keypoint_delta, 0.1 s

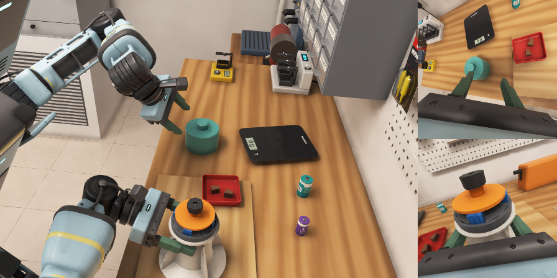R 3 628 490, 95 26 -18, -19 1 -98, 79. L -43 547 789, 51 79 36, -23 52 -82, 60. Base. Camera 729, 3 61 79, 100 -5 0

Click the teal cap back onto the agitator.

R500500500499501491502500508 L495521531540478499485500514 B500500500
